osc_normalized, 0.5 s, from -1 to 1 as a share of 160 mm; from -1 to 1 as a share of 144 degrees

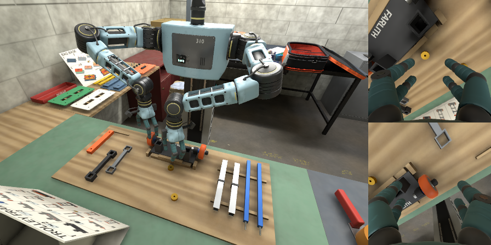R 335 -146 125, 0 -1 -100, -59 -81 1, 97, tips 19 -56 131, 19 57 131, -19 56 131, -19 -56 131. L 442 28 126, 6 -2 -100, 69 72 3, 52, tips 19 34 131, 19 -34 131, -19 -34 131, -19 34 131. Base. Camera 927 222 652, -78 -24 -58, -31 95 3

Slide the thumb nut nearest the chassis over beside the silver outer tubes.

[0.000, 0.000, 0.000, 0.000, 0.000, 0.000, -0.74, 0.000, 0.000, 0.000, 0.000, 0.000, 0.000, 0.000, 0.000, 0.000, 0.000, 0.000, 0.000, 0.055, -0.073, -0.346, -0.011, 0.000, 0.130, 0.06, 0.000, 0.000, 0.000, 0.000, 0.000, 0.000, 0.000, 0.000, 0.000, 0.000, 0.000, 0.000, 0.000, 0.000, 0.000]
